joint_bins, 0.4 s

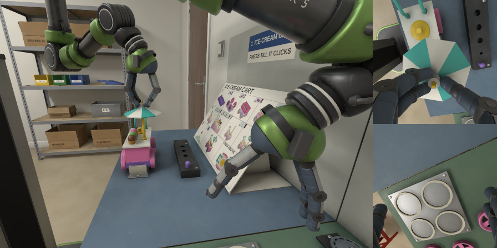R joints 15 47 18 3 -115 5, 552 -342 119, -17 5 -98, 93 -33 -18, 126, tips 0 -75 146, 12 74 147, -12 74 147. L joints -42 -12 123 -14 -77 -158, 357 3 223, -5 2 -100, 94 -33 -5, 9, tips 0 15 145, 12 -10 146, -12 -12 147. Torso joints 794. Base. Camera 399 -541 313, 17 94 -29, 99 -17 1

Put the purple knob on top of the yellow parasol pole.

128 128 128 128 128 128 255 128 128 128 128 128 128 128 128 128 128 128 128 128 128 128 56 128 133 128 128 120 128 128 121 128 128 128 128 128
